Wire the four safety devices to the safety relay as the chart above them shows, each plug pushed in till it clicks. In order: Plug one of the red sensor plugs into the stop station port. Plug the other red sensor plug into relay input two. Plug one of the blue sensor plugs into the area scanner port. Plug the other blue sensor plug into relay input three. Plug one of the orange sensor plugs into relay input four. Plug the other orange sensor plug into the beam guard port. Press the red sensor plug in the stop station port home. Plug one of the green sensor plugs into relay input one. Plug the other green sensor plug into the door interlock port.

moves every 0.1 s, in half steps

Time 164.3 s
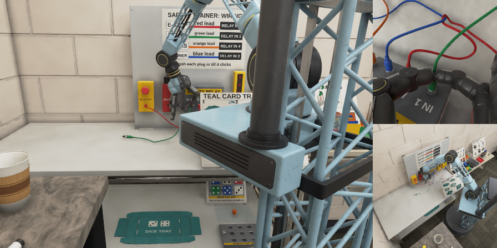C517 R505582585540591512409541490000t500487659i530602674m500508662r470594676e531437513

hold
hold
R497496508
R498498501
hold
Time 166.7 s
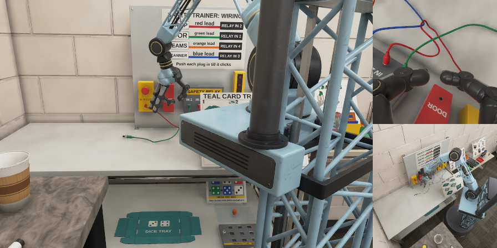C517 R487571571523596516415528456015t500480658i530625657m500518660r470624657e536426504

R403484465482446515500t500497500m500503500e520508514
R403480471481448512500e516518524
R403482476480448510500e509530533
R400486481479446508500e498542539
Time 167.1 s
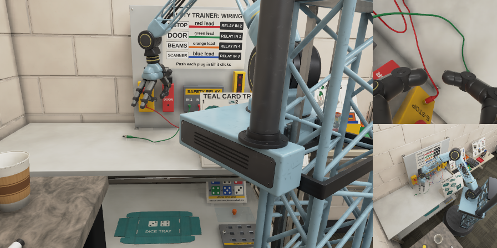C517 R465567564509599510438513423021t500477658i530625657m500521660r470624657e539429509

R399500483481448505500e484558547
R404526490482454505500
R412556495484462502500
R427576500486472501500
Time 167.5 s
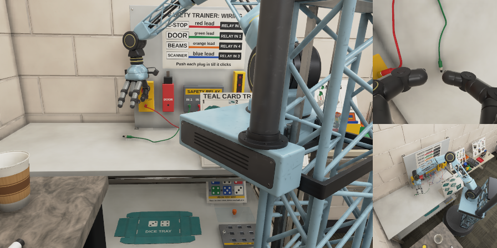C517 R444572561505600498468500405021t500477658i530625657m500521660r470624657e532444520

R439586502487478501500
R449588502489482500500
R458580503492484501500
R467560504494488502500
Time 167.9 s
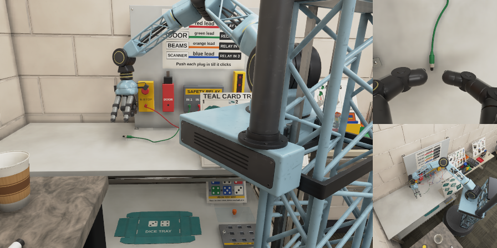C517 R433591561506599490483491402021t500477658i530625657m500521660r470624657e521464528

R481536501498494501500
R491516499500498500500
hold
hold
